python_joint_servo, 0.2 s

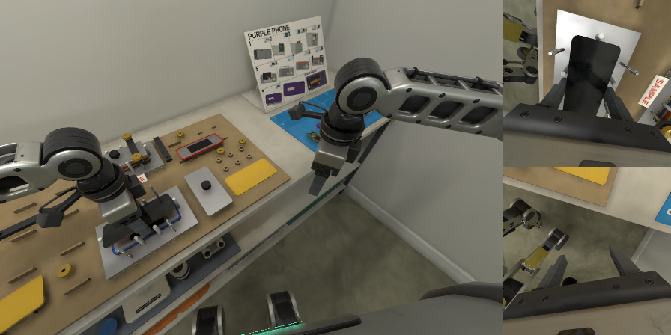R joints 78 58 -80 127 84 -94 12, 350 -208 135, 1 -1 -100, 82 -57 1, 79. L joints 71 58 -86 124 75 -86 3, 349 209 69, 0 0 -100, 89 45 0, 69. Torso joints 367. Base. Head -10 50. Camera 116 -13 475, 63 -11 -77, -17 -99 0
right.servo_j([1.356, 1.018, -1.391, 2.211, 1.466, -1.636, 0.216])
right.gripper.move(0.079)
left.servo_j([1.242, 1.011, -1.504, 2.162, 1.308, -1.492, 0.052])
left.gripper.move(0.069)
torso.move(0.367)
base.move(0.000, 0.000, 0.000)
head.move(-0.169, 0.871)

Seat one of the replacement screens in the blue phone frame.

left.servo_j([1.231, 1.008, -1.509, 2.156, 1.294, -1.483, 0.051])
left.gripper.move(0.067)
